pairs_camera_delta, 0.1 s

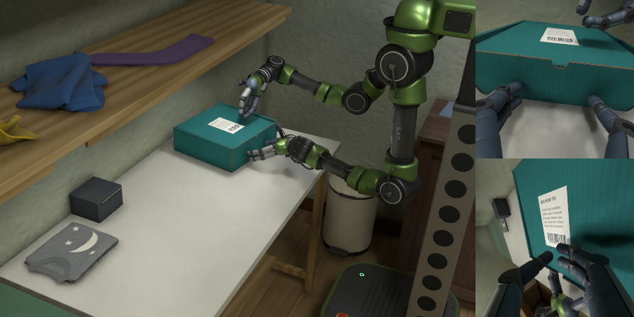R 19 -169 2119, -42 90 -14, 39 32 86, 4, tips 0 -11 146, 12 10 147, -12 10 147. L 80 -34 2085, -77 10 63, 54 -40 74, 100, tips 0 59 145, 12 -58 146, -12 -58 146. Base. Camera 1040, 3 -87 -49

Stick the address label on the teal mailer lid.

R: position x=+5 y=-7 z=+1 rotation rx=-0.5 ry=+0.4 rz=+0.4 grip=+4 thumb thumb_x=+0 thumb_y=-3 thumb_z=+0 index index_x=+0 index_y=+2 index_z=+0 middle middle_x=+0 middle_y=+3 middle_z=+0 | L: position x=-1 y=-1 z=+1 rotation rx=+0.0 ry=-0.4 rz=-0.3 grip=-1 thumb thumb_x=+0 thumb_y=+0 thumb_z=+0 index index_x=+0 index_y=+0 index_z=+0 middle middle_x=+0 middle_y=+0 middle_z=+0 | base forward=+0 left=+0 turn_left=+0.0
